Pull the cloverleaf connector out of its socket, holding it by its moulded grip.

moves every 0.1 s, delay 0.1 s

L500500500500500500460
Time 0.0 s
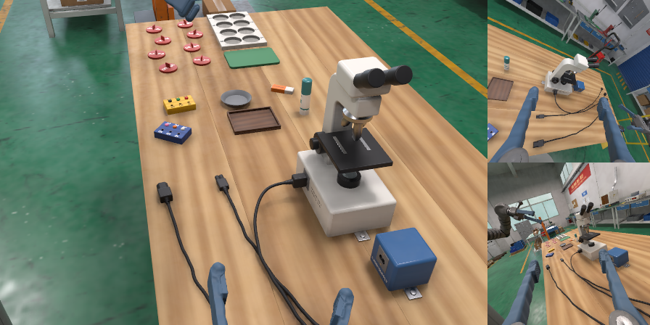C538 R511607332510507599598517489124e425616243 L481575449583552479503459409124e372574516

L504506498501500501460
L509515494502499503460
L518528488504499506500
L526540483506498508500
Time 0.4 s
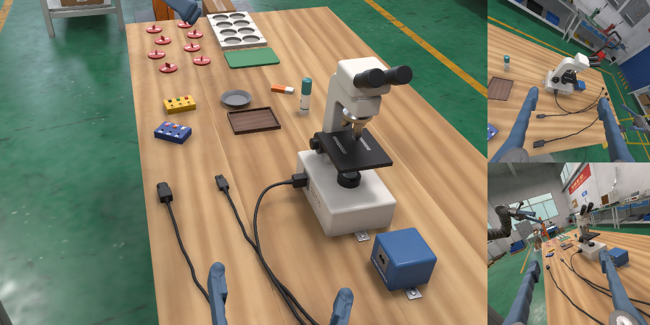C538 R511607332510507599598517489124e425616243 L482578448582554480504460409120e373574516

L531549480508498510460
L533554478509498511461
L534556479509498512500
L534557479509497512500
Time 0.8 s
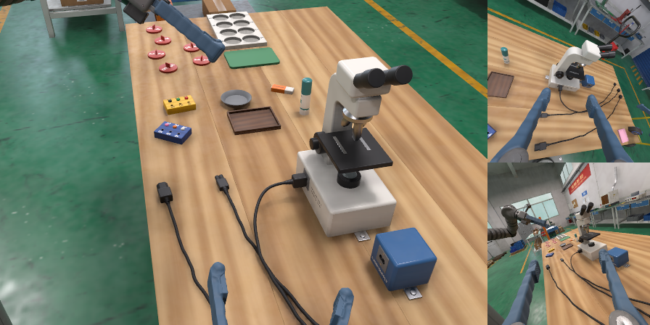C538 R511607332510507599598517489124e425616243 L491592442576563486509468406065e389579512

L535557480509497512500
L535557481509497511500
L535557482509498511500e550499472
L534558484509498511500e548488473
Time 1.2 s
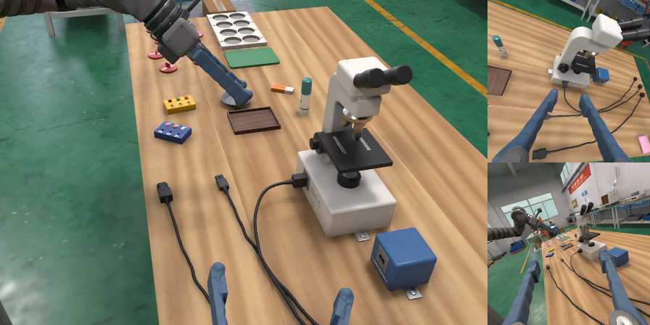C538 R511607332510507599598517489124e425616243 L503610435567574494516478404046e407582504

L534558486509498512500e547482472
L534559489509498512500e547479469
L532556492508498511500e544479468
L529550495508498509500e537486469
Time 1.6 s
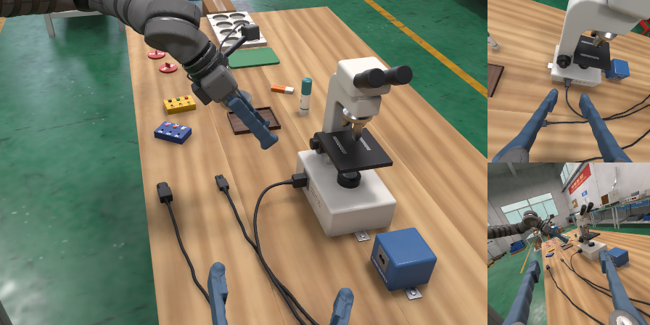C538 R511607332510507599598517489124e425616243 L513629431557582503519490402046e422578495

L524541499506498508500
L518532501505498506500e521499478
L512522501503499504500e514499485
hold
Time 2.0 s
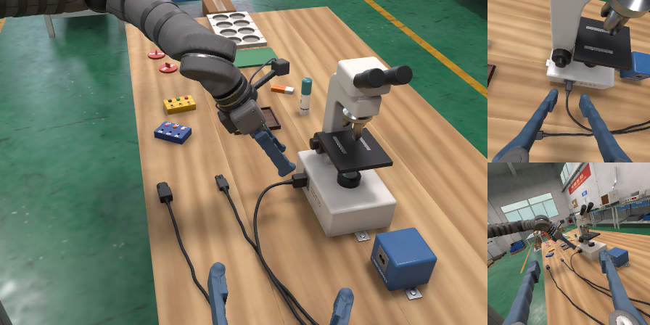C538 R511607332510507599598517489124e425616243 L521642430550586510522499402046e432575486

hold
L501502500
hold
hold
L501502500
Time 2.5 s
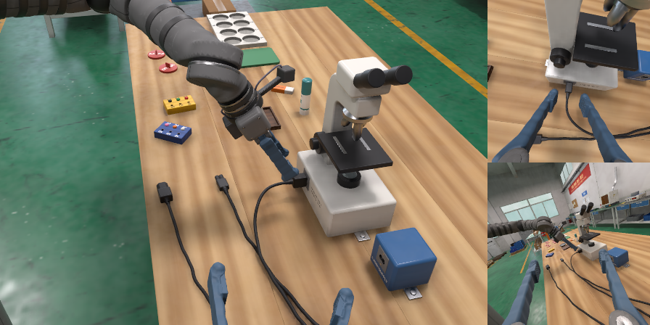C538 R511607332510507599598517489124e425616243 L522644430549587511522500402046e434575484

L505509502
L510518503
L514525504
L515526503
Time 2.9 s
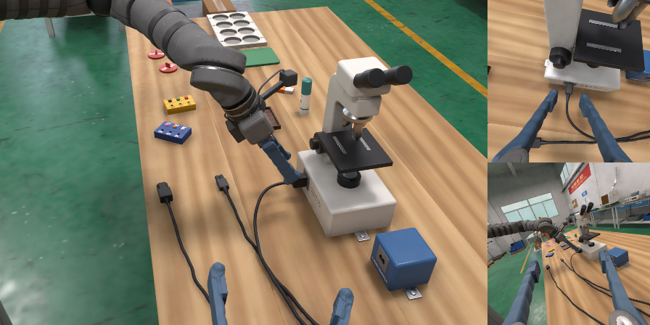C538 R511607332510507599598517489124e425616243 L524647431549587511522500402046e435576484

L512523503
L509517502
hold
L503505501
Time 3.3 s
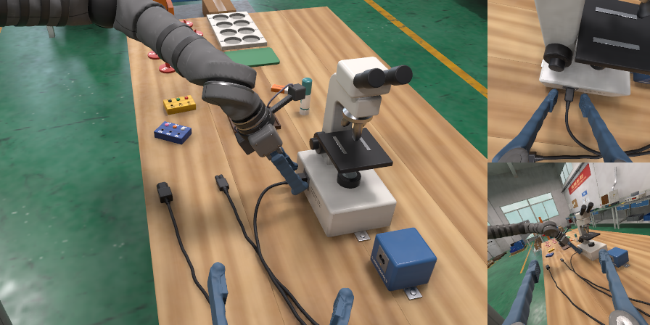C538 R511607332510507599598517489124e425616243 L527654432549587511522500402046e436581481

hold
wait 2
L500500499500500500460
L500500499500500500460
L500500500500500500460
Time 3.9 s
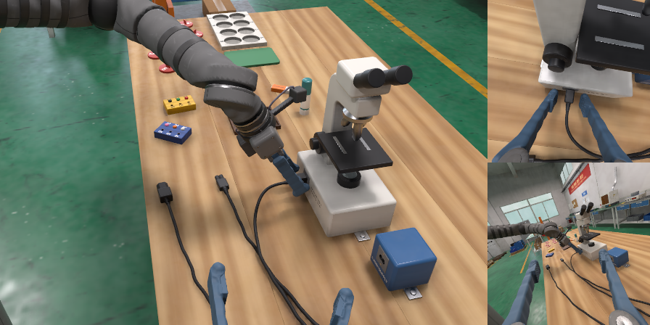C538 R511607332510507599598517489124e425616243 L528655432549587511522500402046e436582480

hold
L500500500500500500460
L500500500500500500480
hold
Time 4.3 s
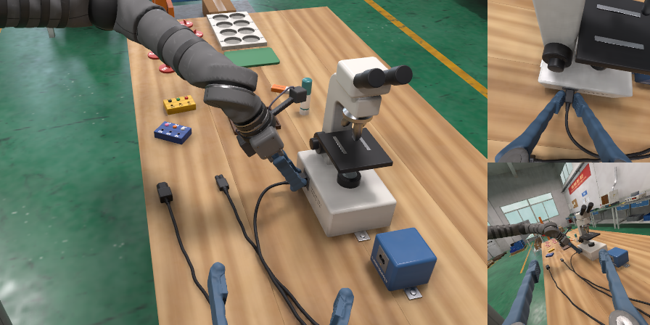C538 R511607332510507599598517489124e425616243 L528655432549587511522500402016e436582480

L498500500
L496500499
L492500498e499495503
L488500497e499492505
L483500496e498489506
L478499495e497489508
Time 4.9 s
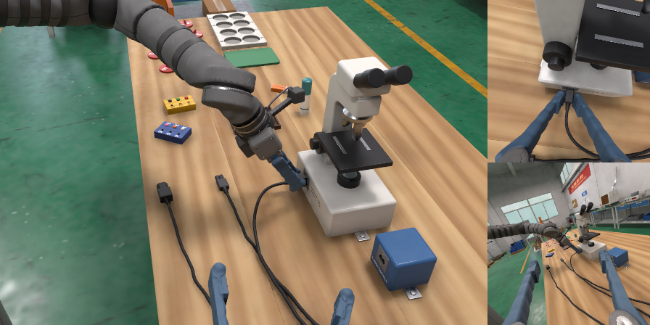C538 R511607332510507599598517489124e425616243 L528655432550586511522500402016e436581481

L477499495e496491508
L481499496
L487500497
hold
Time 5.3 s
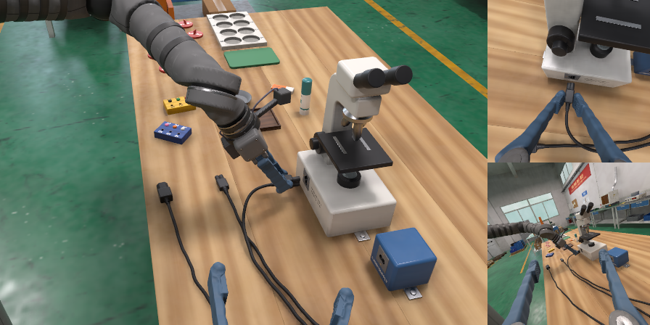C538 R511607332510507599598517489124e425616243 L520654430549586511522500402016e434578483

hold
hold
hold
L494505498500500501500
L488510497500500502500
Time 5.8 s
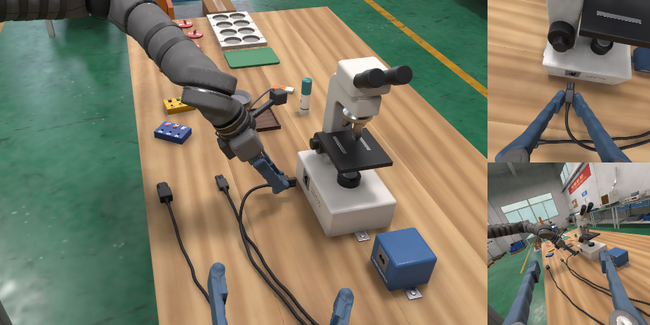C538 R511607332510507599598517489124e425616243 L519655430549587511522500402016e434578484

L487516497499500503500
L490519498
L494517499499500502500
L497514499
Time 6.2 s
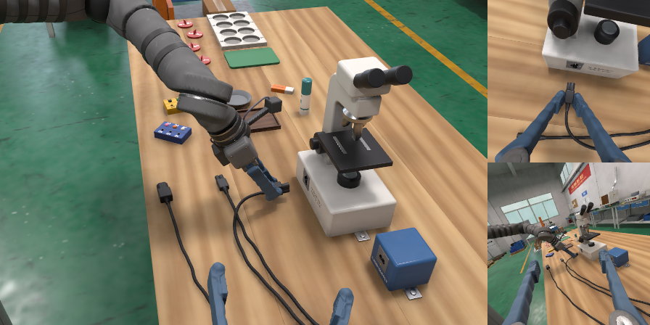C538 R511607332510507599598517489124e425616243 L516659429547588511522500403016e433580484

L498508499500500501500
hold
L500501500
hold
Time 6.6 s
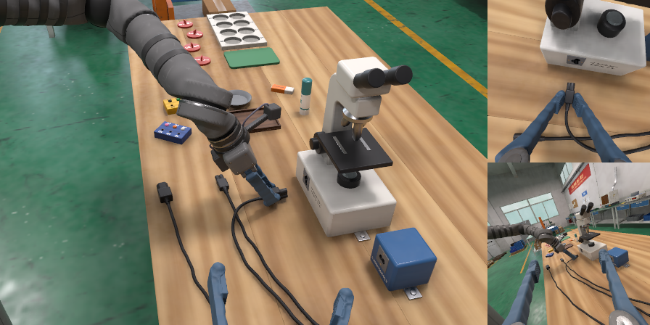C538 R511607332510507599598517489124e425616243 L515662429546588510522500403016e433582484

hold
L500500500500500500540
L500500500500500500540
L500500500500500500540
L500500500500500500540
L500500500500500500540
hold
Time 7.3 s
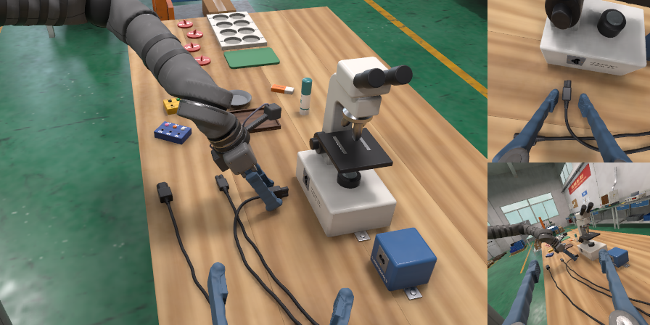C538 R511607332510507599598517489124e425616243 L515662429546588510522500403056e433582484

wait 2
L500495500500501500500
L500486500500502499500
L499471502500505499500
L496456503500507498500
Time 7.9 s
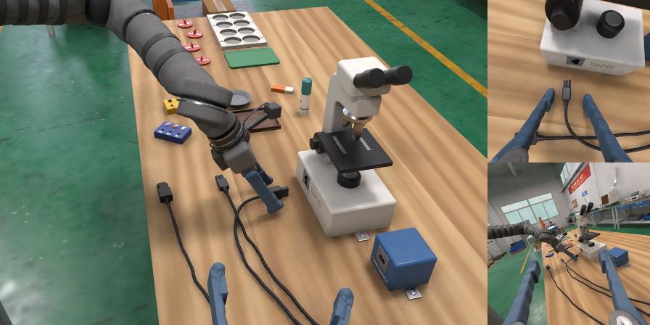C538 R511607332510507599598517489124e425616243 L515661429546588510522500402060e433581484

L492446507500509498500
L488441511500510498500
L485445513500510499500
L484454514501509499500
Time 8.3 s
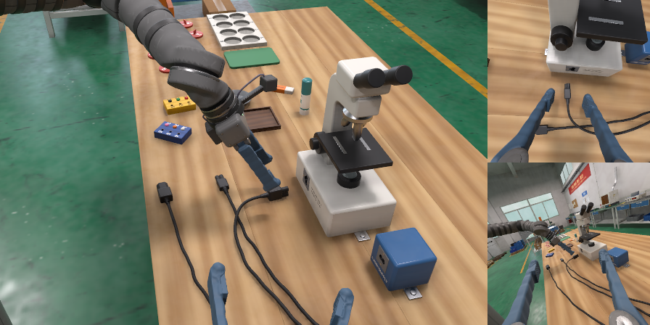C538 R511607332510507599598517489124e425616243 L513646431549587506513500401060e429573490

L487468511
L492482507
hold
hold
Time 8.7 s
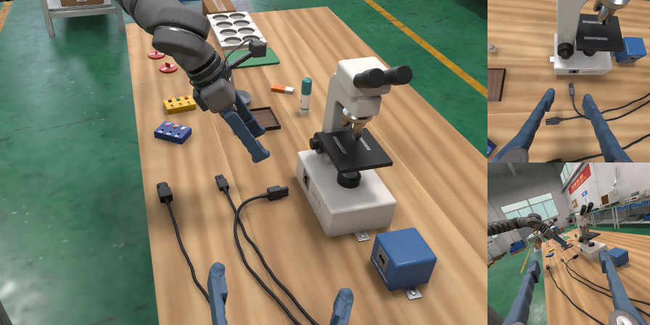C538 R511607332510507599598517489124e425616243 L509634434550587503506500400060e424566496

hold
hold
hold
hold
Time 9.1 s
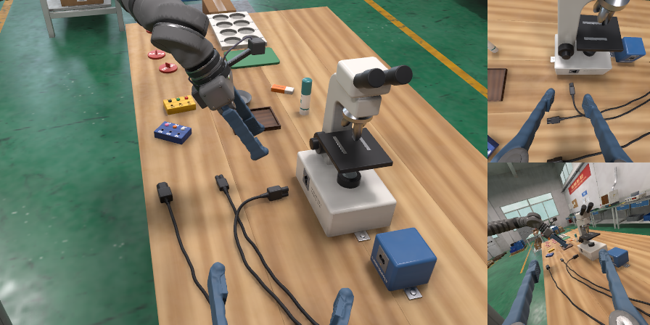C538 R511607332510507599598517489124e425616243 L509633435550587503505500400060e423565496

hold
hold
hold
hold
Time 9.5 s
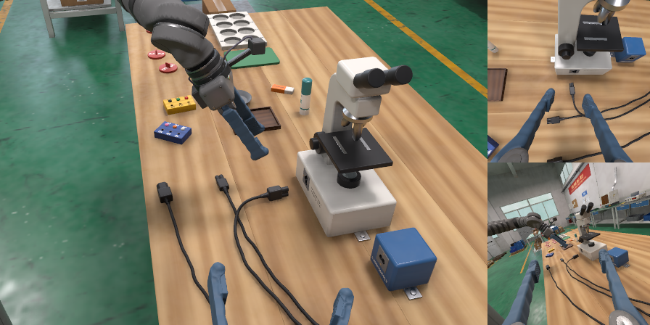C538 R511607332510507599598517489124e425616243 L509633435550587503505500400060e423565496

done
